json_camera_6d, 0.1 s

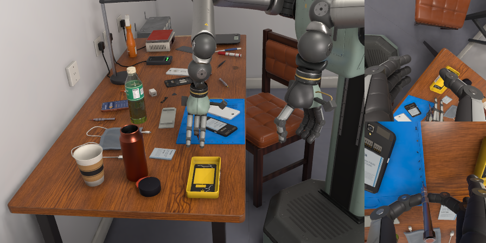R 54 34 1379, -1 86 51, -14 50 -85, 5, tips 0 -13 129, 23 81 144, 0 10 131, -23 81 144. L 289 35 1012, -8 90 42, -91 10 -40, 52, tips 0 36 145, 23 -34 146, 0 -34 146, -23 -34 146. Base. Camera 770, -8 -87 -49
{"right": {"position": [0.054, 0.034, 1.379], "rotation": [0.991, 0.076, -0.112, -0.135, 0.503, -0.853], "gripper": 0.005, "thumb": [0.000, -0.013, 0.129], "index": [0.023, 0.081, 0.144], "middle": [0.000, 0.010, 0.131], "ring": [-0.023, 0.081, 0.144]}, "left": {"position": [0.289, 0.035, 1.012], "rotation": [0.405, 0.419, -0.813, -0.910, 0.103, -0.401], "gripper": 0.052, "thumb": [0.000, 0.036, 0.145], "index": [0.023, -0.034, 0.146], "middle": [0.000, -0.034, 0.146], "ring": [-0.023, -0.034, 0.146]}, "base": [0.000, 0.000, 0.000]}

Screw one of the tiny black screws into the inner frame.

{"right": {"position": [0.051, 0.035, 1.379], "rotation": [0.991, 0.077, -0.112, -0.135, 0.503, -0.854], "gripper": 0.000, "thumb": [0.000, 0.009, 0.110], "index": [0.023, 0.082, 0.144], "middle": [0.000, -0.023, 0.102], "ring": [-0.023, 0.082, 0.144]}, "left": {"position": [0.289, 0.035, 1.012], "rotation": [0.405, 0.419, -0.813, -0.911, 0.103, -0.400], "gripper": 0.052, "thumb": [0.000, 0.036, 0.145], "index": [0.023, -0.034, 0.146], "middle": [0.000, -0.034, 0.147], "ring": [-0.023, -0.034, 0.147]}, "base": [0.000, 0.000, 0.000]}
